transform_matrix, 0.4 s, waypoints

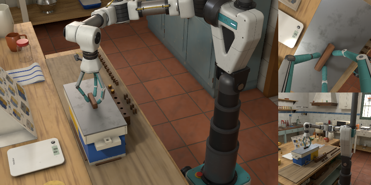R 599 -179 212, 4 0 -100, -99 13 -4, 43, tips 0 -20 200, 28 16 200, -27 15 200. Base. Camera 1084 1137 1212, -39 -72 -57, -87 48 -2
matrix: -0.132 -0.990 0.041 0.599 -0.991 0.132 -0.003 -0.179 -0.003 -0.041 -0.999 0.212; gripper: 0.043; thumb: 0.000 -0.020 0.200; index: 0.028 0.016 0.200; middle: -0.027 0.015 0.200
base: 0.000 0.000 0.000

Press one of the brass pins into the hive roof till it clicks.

matrix: -0.068 -0.997 0.041 0.578 -0.997 0.070 0.043 -0.206 -0.045 -0.038 -0.998 0.254; gripper: 0.000; thumb: 0.000 -0.001 0.193; index: 0.000 0.000 0.192; middle: 0.000 0.000 0.192
